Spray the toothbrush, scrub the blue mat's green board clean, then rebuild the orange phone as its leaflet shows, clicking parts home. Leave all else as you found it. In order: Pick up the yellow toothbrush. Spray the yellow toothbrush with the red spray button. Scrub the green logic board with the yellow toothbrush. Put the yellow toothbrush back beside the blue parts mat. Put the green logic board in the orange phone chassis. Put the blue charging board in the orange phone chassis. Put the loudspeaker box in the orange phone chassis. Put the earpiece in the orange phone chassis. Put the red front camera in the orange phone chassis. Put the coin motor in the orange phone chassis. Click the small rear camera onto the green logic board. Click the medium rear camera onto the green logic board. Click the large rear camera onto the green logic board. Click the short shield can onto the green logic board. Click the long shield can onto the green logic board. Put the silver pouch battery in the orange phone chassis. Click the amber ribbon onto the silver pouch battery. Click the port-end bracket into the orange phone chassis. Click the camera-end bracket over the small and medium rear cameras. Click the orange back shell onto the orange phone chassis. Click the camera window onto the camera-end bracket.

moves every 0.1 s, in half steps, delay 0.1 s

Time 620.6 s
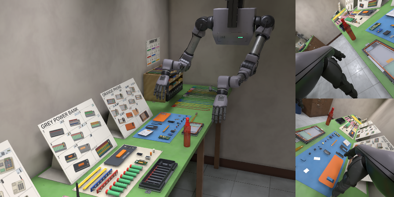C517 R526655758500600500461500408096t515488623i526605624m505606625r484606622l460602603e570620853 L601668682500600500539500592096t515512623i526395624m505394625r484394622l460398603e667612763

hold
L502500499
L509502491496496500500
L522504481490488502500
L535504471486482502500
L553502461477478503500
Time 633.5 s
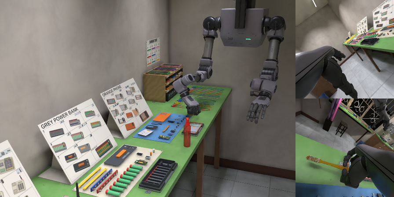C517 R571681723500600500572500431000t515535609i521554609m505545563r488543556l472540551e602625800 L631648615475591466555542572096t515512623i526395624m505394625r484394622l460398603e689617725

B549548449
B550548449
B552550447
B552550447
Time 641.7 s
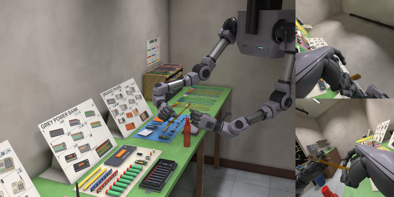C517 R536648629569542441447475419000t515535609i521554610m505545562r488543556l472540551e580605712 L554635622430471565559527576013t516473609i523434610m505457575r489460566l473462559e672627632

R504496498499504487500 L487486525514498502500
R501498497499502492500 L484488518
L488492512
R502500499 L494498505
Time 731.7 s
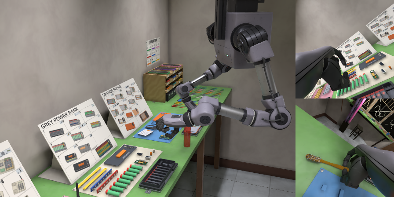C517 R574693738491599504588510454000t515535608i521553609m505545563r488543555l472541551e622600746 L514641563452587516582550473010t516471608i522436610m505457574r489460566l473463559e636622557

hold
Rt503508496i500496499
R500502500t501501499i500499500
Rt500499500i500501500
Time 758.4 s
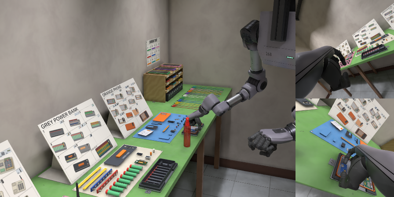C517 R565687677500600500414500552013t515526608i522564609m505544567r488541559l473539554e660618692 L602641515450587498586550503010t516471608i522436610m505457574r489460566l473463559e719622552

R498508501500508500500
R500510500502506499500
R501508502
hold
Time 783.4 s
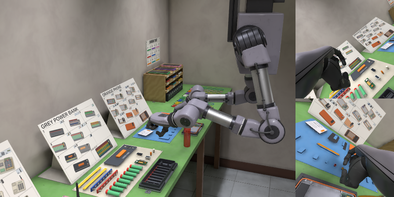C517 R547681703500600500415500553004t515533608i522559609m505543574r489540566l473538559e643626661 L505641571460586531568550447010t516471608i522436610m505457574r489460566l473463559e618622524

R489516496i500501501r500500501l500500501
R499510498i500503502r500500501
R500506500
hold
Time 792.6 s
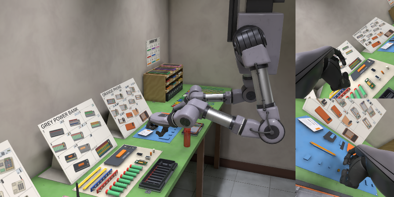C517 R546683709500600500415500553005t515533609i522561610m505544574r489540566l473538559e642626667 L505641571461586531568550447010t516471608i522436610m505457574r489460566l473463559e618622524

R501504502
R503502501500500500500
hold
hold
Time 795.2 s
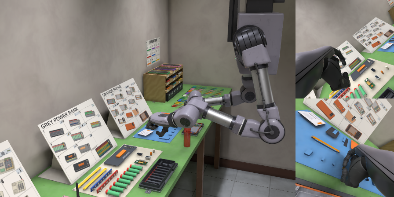C517 R546690709500600500415500553000t515536608i522555610m505544569r489540561l473538556e641626666 L505641571461587531568550447010t516471608i522436610m505457574r489460566l473463559e618622524

R500492500m500500497r500501497l500501498
R500476500
R512464503
R536462508m500501498r500501498l500501498
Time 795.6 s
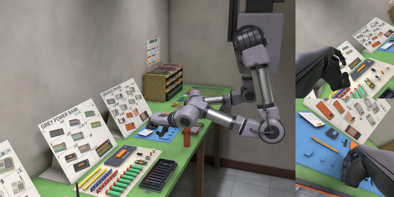C517 R546688709500600500415500553000t515536608i522555610m505544565r488541558l473538553e641626667 L505641571461587531568550447010t516471608i522436610m505457574r489460566l473463559e618622524

R563472514
R577488516
R577500516
R573508516
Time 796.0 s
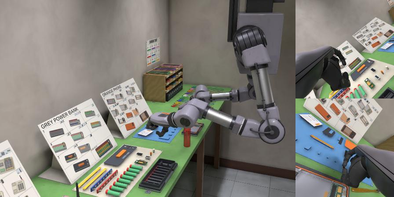C517 R558682711500600500415500553000t515536608i522555610m505545563r488542556l472539551e654622672 L505641571461587531568550447010t516471608i522436610m505457574r489460566l473463559e618622524

R558512512
R533516505
R512516503500502500500
R503512503
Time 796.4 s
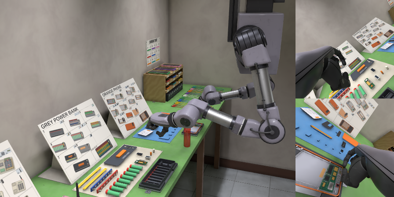C517 R570685714500600500415500553000t515536608i522555610m505545563r488542556l472539551e666616676 L505641571461587531568550447010t516471608i522436610m505457574r489460566l473463559e618622524

R501508502
hold
hold
hold
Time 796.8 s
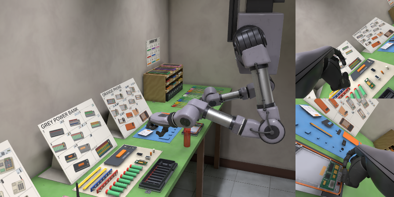C517 R570686714500600500416500553000t515536608i522555610m505545563r488542556l472539551e665616676 L505641571461587531568550447010t516471608i522436610m505457574r489460566l473463559e618622524

R501506497
R503514497
R504512498
R500506500
R500502500
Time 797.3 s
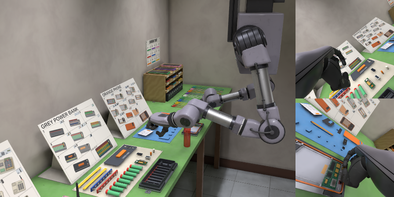C517 R571688714500600500415500553000t515536608i522555610m505545563r488542556l472539551e665617675 L505641571461587531568550447010t516471608i522436610m505457574r489460566l473463559e618622524

hold
hold
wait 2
R501500502
hold
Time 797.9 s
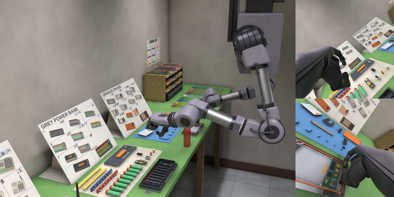C517 R571689714500600500416500553000t515536608i522555610m505545563r488542556l472539551e665617675 L505641571461587531568550447010t516471608i522436610m505457574r489460566l473463559e618622524

hold
hold
Rt502505498i500495497m500500499r500501500l500501500
Rt501502499i500498499m500500499
Rt500499500i500501500m500500501r500499500l500499500
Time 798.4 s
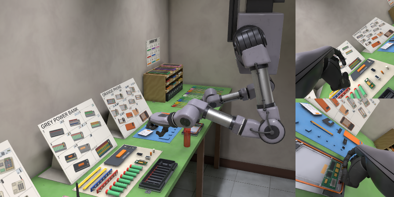C517 R571689714500600500416500554000t515536608i522555610m505545563r488542556l472539551e665617675 L505641571461587531568550447010t516471608i522436610m505457574r489460566l473463559e618622524

Rm500500501r500499500l500499500
Rt500498500i500502500
Rt500496500i500504500m500499503r500499503l500499503
Ri500505500m500499507r500499505l500499505
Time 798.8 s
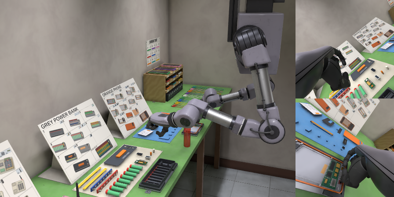C517 R571689714500600500416500553000t515535608i522556610m505545564r488542556l473539551e665617675 L505641571461587531568550447010t516471608i522436610m505457574r489460566l473463559e618622524

Rt500498500m500499507r500498506l500499505
Rm500500506r500499506l500500505
Rm500500504r500500505l500500503
Rl500500502
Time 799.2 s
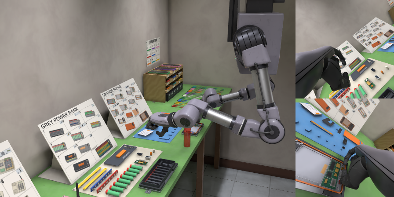C517 R571689714500600500416500553005t515532608i522561610m505544571r489540562l473538557e665617675 L505641571461587531568550447010t516471608i522436610m505457574r489460566l473463559e618622524

R500498500r500500502
R500494500m500500501
R501486502
R502480505
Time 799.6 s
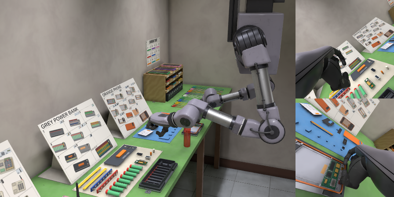C517 R571688714500600500416500554005t515532608i522561610m505544574r489540566l473538559e665617675 L505641571461587531568550447010t516471608i522436610m505457574r489460566l473463559e618622524

R506476508
R508476512
R505482511
R503490507
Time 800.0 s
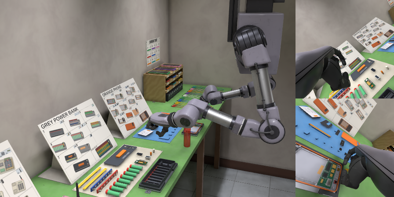C517 R572683715500600500416500554005t515532608i522561610m505544574r489540566l473538559e668614679 L505641571461587531568550447010t516471608i522436610m505457574r489460566l473463559e618622524

hold
hold
hold
R491490509t501501500i500499500
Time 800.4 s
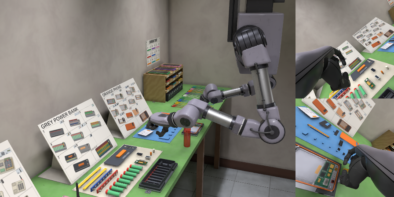C517 R572682716500600500416500554005t515532608i522561610m505544574r489540566l473538559e669613681 L505641571461587531568550447010t516471608i522436610m505457574r489460566l473463559e618622524

R480482520500498500500t501503499i500497499m500500499
R462486543500496500500t500501500i500499500m500499500
R446496561500496500500m500499500
R440502566500496500500m500500501
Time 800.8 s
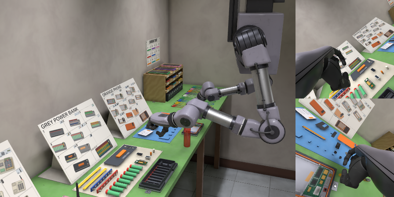C517 R567680723500600500415500552003t515534608i522559609m505543574r489540566l473538559e666613686 L506641571461587531568550447010t516471608i522436610m505457574r489460566l473463559e618622524

R446508557500494500500m500501500
R464514538
R481518522
R492516508
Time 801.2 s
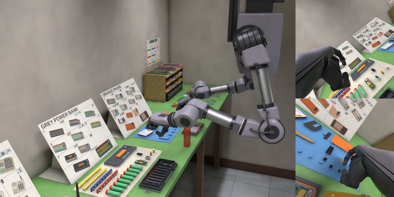C517 R557682733500600500413500549004t515533608i522560610m505544574r489540566l473538559e654615694 L505641571461586531568550447010t516471608i522436610m505457574r489460566l473463559e618622524

R499512503
hold
hold
hold
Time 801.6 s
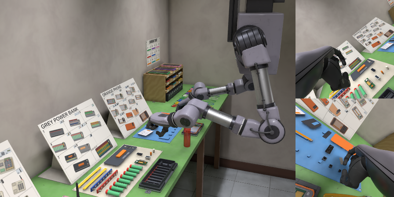C517 R556684734500600500413500549004t515533608i522560610m505544574r489540566l473538559e652616694 L505641571461587531568550447010t516471608i522436610m505457574r489460566l473463559e618622524

R500514500500496500500
R500526500500490500500
R500528500500492500500
R501520502500496500500
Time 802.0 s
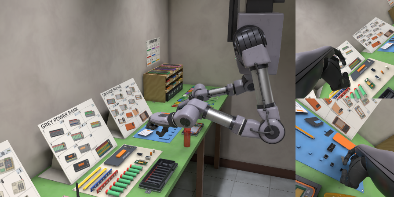C517 R556688734500600500411500546004t515533608i522560610m505544574r489540566l473538559e651617693 L505641571461587531568550447010t516471608i522436610m505457574r489460566l473463559e618622524

R501512502
R501508502
R500504500
hold
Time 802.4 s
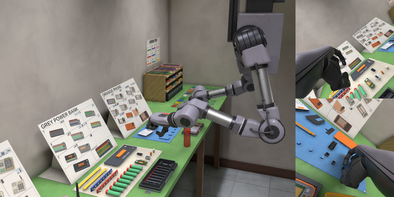C517 R556690734500600500411500545004t515533608i522560610m505544574r489540566l473538559e649618692 L505641571461587531568550447010t516471608i522436610m505457574r489460566l473463559e618622524

hold
Rt500502500i500498500
Rt500505500i499495500
hold
Rt500504500i499495500
Rt500503500i499495500
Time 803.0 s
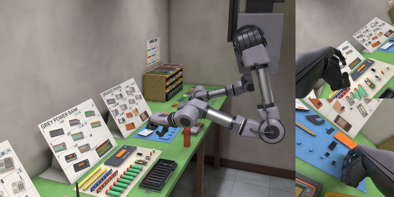C517 R556690734500600500411500545000t515537608i522555610m505544574r489540566l473538559e649618692 L505641571461587531568550447010t516471608i522436610m505457574r489460566l473463559e618622524

Rt500499500i500499500
Rt501502498i500497497m500500499r500500499
Rt502505497i500495496m500500497r500500497l500500497
Rt502506497
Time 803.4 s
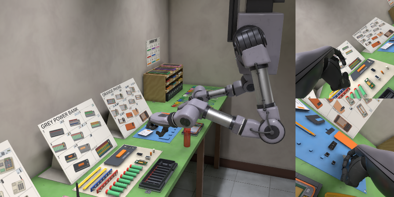C517 R556690734500600500411500545000t515537609i521553610m505544574r489540566l473538559e649618692 L505641571461587531568550447010t516471608i522436610m505457574r489460566l473463559e618622524

Rt501507497m500500497r500500497
Rm500500497r500500497l500500498
Rm500500497l500500498
Ri500494497m500500497r500500497l500500498
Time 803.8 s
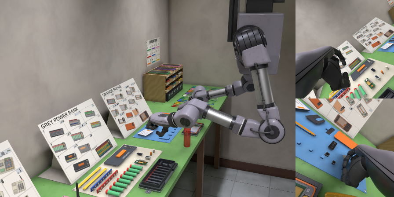C517 R556690734500600500411500545000t515537609i521554610m505544571r489540562l473538556e649618692 L505641571461587531568550447010t516471608i522436610m505457574r489460566l473463559e618622524

R500496500
R501480497m500500497r500501497l500501498
R506464493
R522464471500502500500m500500497r500501498l500501498
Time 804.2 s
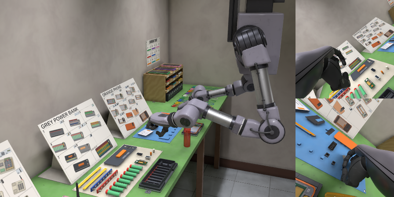C517 R556688734500600500411500545000t515537609i521554610m505544567r489540559l473538554e650617693 L505641571461587531568550447010t516471608i522436610m505457574r489460566l473463559e618622524

R539472441500506500500
R554488419500508500500
R557500416500510500500m500501499r500501499l500501499
R553506422500508500500
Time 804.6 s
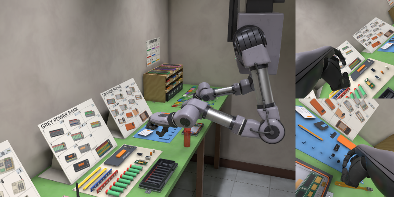C517 R564682723500600501412500548000t515537609i521554610m505544564r488541557l473539552e661615687 L505641571461587531568550447010t516471608i522436610m505457574r489460566l473463559e618622524

R545510430500506500500
R534516448500504500500
R518520472497504499500
R507514490
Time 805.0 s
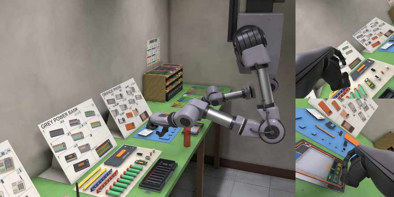C517 R573684709500600501415499552000t515537609i521554610m505545563r488542556l472540551e669615671 L505641571461587531568550447010t516471608i522436610m505457574r489460566l473463559e618622524

R502510499500500500500
hold
hold
hold
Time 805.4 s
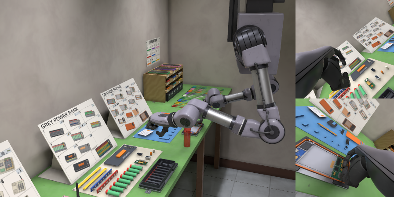C517 R574687707500600500415500553000t515537609i521554610m505545563r488542556l472540551e669616669 L505641571461587531568550447010t516471608i522436610m505457574r489460566l473463559e618622524

R500500500
R500502500
R500508500
R499512498
R499510498
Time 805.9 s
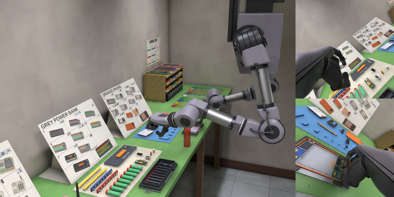C517 R574688707500600500415500553000t515537609i521554610m505545563r488542556l472540551e669616669 L505641571461587531568550447010t516471608i522436610m505457574r489460566l473463559e618622524

R500506500
hold
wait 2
Rt501503498i500497498
Rt499500500i500499500
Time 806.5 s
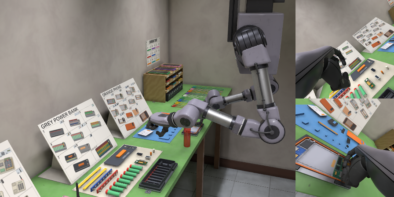C517 R574689707500600500415500553000t515537609i521554610m505545563r488542556l472540551e668616669 L505641571461587531568550447010t516471608i522436610m505457574r489460566l473463559e618622524

Rt500499500i500501500
hold
Rt500498500i500502500
Rt501496500i501506500m500499505r500499504l500499504
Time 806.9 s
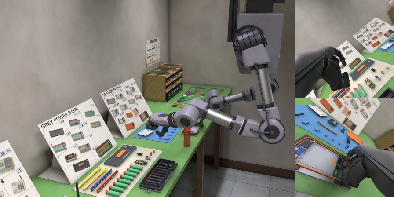C517 R574689707500600500415500553000t515537609i521554610m505545563r488542556l472540551e668616669 L505641571461587531568550447010t516471608i522436610m505457574r489460566l473463559e618622524

Rm500498507r500498506l501498505
Rm500498508r500498507l501498506
Rm500500506r500499506l500499504
Rl500500503
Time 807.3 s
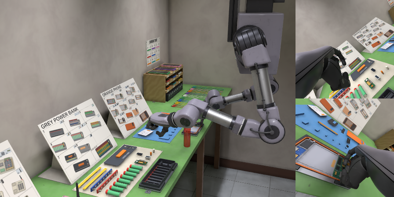C517 R574689707500600500415500553003t515533609i522560610m505543570r489540562l473538556e668616669 L505641571461587531568550447010t516471608i522436610m505457574r489460566l473463559e618622524

Rm500501502l500500502
R500496500r500500501
R500492500
R500490500502500499500
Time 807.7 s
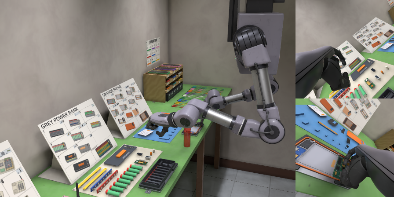C517 R574689707500600500415500553004t515533609i522560610m505544574r489540565l473538559e668616669 L505641571461587531568550447010t516471608i522436610m505457574r489460566l473463559e618622524

R500492500
R500496500500500500500
hold
hold
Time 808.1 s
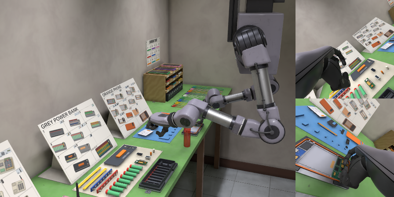C517 R574687707500600501415500553004t515533609i522560610m505544574r489540566l473538559e669616669 L505641571461587531568550447010t516471608i522436610m505457574r489460566l473463559e618622524

Rt500504500i500496500
Rt500505500i499494500
R500500500498500501500
Rt500504500i500494499
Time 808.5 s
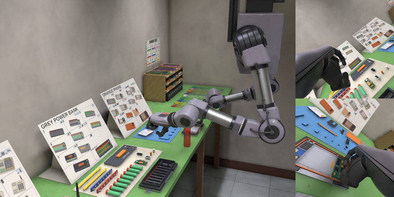C517 R574687707500600501415500553000t516536609i522557610m505544574r489540566l473538559e669616669 L505641571461587531568550447010t516471608i522436610m505457574r489460566l473463559e618622524

Ri500495499
Rt500503500
R500506500t500504500
R501512502t500501499i500498499
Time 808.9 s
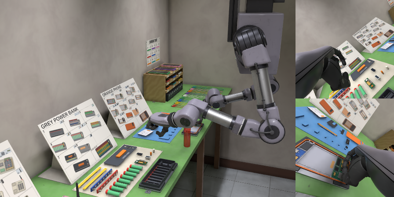C517 R574687707500600500415500553000t515539609i521551610m505544574r489540566l473538559e669616669 L505641571461587531568550447010t516471608i522436610m505457574r489460566l473463559e618622524

R500514500t501506496i500494496m500500498r500501498l500500499
R498514501t501502498i500496498m500500497r500500497l500500497
R498512501t501504498i500495498m500500497r500500497
R500514500t501509496i499491495m500500497r500500497l500500498
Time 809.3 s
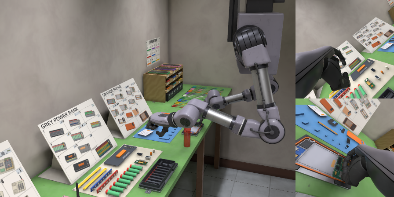C517 R574689708500600500415499553000t515540607i521550609m505544572r489540564l473538558e668616669 L505641571461587531568550447010t516471608i522436610m505457574r489460566l473463559e618622524

Rt502514494i499488493m500500497r500500497l500500498
Ri499489493m500500497r500500497l500500498
R504500498m500500497r500501497l500500498
R504492498m500500497r500501497l500501498
